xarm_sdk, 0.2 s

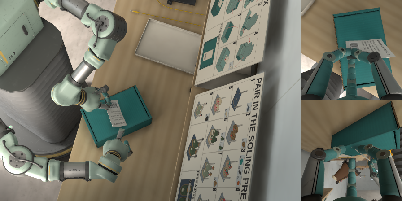R 583 -49 130, -23 60 -77, -94 6 33, 31, tips 0 -24 147, 20 12 147, -20 12 147. L 455 43 138, 38 45 -81, 92 -25 29, 0, tips 0 6 146, 7 -4 146, -8 -5 147. Base. Camera 842 -336 1593, -16 31 -94, 84 54 4
right.set_servo_cartesian([582.5, -48.6, 130.5, 156.9, 33.7, -106.7])
right.set_gripper_position(187)
right.move_thumb(0.0, -23.7, 146.6)
right.move_index(20.5, 11.8, 146.6)
right.move_middle(-20.2, 11.9, 146.6)
left.set_servo_cartesian([455.4, 43.2, 137.9, 160.2, -30.8, 85.2])
left.set_gripper_position(0)
left.move_thumb(0.0, 6.0, 146.5)
left.move_index(6.6, -4.2, 146.3)
left.move_middle(-8.0, -5.1, 146.9)
base.move(0.0, 0.0, 0.0)

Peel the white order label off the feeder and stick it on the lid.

right.set_servo_cartesian([582.6, -48.5, 130.4, 157.1, 33.6, -106.6])
right.set_gripper_position(189)
right.move_thumb(0.0, -23.6, 146.7)
right.move_index(20.9, 11.9, 146.7)
right.move_middle(-20.5, 12.2, 146.7)
left.set_servo_cartesian([448.5, 36.2, 118.5, 160.2, -30.7, 85.2])
left.move_thumb(0.0, 0.8, 143.6)
left.move_index(1.4, -1.3, 143.2)
left.move_middle(-1.8, -1.2, 142.8)
